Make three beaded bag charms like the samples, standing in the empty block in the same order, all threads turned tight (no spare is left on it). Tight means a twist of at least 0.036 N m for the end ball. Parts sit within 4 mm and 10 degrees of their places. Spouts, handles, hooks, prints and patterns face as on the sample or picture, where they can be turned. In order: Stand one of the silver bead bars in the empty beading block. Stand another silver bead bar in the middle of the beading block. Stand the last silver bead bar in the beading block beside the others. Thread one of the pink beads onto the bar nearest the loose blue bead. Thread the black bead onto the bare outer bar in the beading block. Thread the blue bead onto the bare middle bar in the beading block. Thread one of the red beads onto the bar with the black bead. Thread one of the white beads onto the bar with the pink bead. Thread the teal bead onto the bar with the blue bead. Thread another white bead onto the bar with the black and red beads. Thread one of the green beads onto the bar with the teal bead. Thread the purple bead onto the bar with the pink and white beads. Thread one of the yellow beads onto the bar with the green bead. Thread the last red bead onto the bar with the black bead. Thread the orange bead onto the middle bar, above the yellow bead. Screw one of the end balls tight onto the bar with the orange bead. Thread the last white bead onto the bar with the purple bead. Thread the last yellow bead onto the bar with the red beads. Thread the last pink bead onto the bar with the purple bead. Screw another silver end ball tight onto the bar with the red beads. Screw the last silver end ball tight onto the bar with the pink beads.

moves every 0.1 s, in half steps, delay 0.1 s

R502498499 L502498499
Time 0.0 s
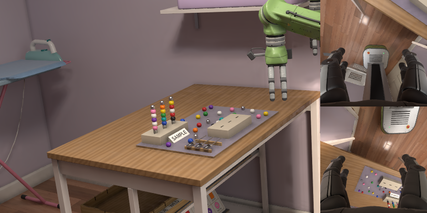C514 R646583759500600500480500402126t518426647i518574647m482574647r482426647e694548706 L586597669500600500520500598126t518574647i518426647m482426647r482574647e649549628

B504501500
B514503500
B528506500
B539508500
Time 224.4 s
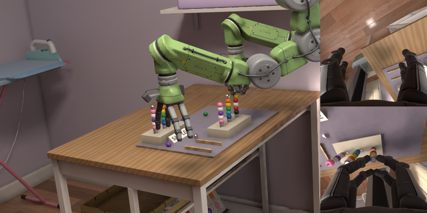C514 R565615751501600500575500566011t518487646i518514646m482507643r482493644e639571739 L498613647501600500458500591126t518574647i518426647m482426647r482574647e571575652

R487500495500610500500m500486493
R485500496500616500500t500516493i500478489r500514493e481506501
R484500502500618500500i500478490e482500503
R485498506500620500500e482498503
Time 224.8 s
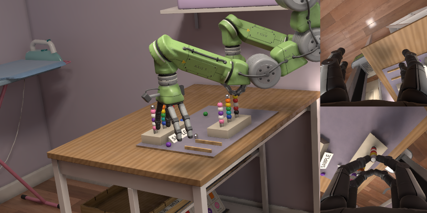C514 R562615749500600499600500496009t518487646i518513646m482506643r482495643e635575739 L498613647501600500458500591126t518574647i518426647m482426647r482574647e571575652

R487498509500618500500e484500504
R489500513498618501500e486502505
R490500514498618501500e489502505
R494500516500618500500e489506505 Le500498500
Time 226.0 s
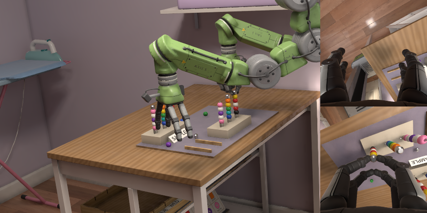C514 R559615758499600500414499450009t518488646i518513646m482506643r482495643e632576741 L498613647501600500458500591126t518574647i518426647m482426647r482574647e571575652

R514500502500582500500e509500499
R513500501500572500500e509500499
R514500500500570500500e509502499
R513500498500570500500e510502497
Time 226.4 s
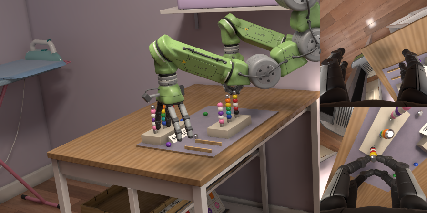C514 R562615759499600500401499512009t518487646i518513646m482506643r482495643e634575741 L498613647501600500458500591126t518574647i518426647m482426647r482574647e571575652

R512500496500570500500e508502497
R511500495500568500500e506504498
R511500495500562500500
R508500497500538500500
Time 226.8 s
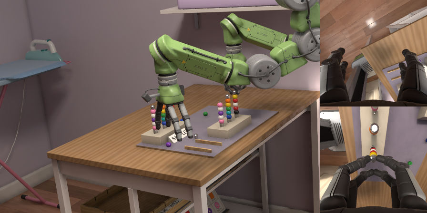C514 R564615758500600501419499558009t518488646i518513646m482506643r482495643e636576740 L498613647501600500458500591126t518574647i518426647m482426647r482574647e571575652

R502500499500514500500
hold
R503500500
hold
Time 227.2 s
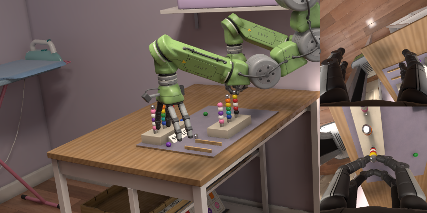C514 R565615757500600501430499571009t518487646i518513646m482506643r482495643e636577740 L498613647501600500458500591126t518574647i518426647m482426647r482574647e571575652

hold
Rt501512495i499483492m500490495r500510495
Rt500504499i500494498m500496499r500504499
Rt500499500i500501500m500501500r500499500
Rt500499500i500501500m500501500r500499500
Rt500498500i500502500m500502500r500498500
Rt500498500i500502500m500502500r500498500
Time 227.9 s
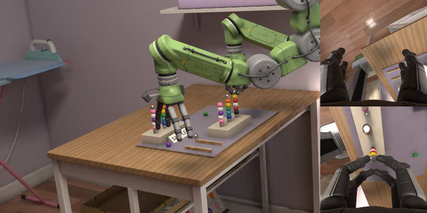C514 R565616757500600501430499571013t518486646i518515646m482507643r482493644e637577740 L498613647501600500458500591126t518574647i518426647m482426647r482574647e571575652

Rt500496500i500504500m500503500r500497500
Rt500497500i500503500m500504500r500495500
Rm500507502r500493502
Rm500507502r500492502
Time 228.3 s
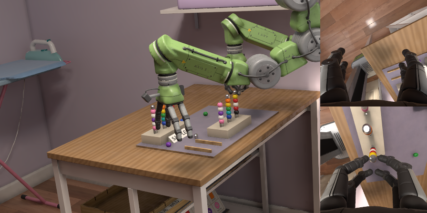C514 R565616757500600501430499571020t518482646i518518646m482510643r482490644e637577740 L498613647501600500458500591126t518574647i518426647m482426647r482574647e571575652

Rt500499500i500501500m500506502
Rm500504501r500495501
Rm500503501r500497501
hold
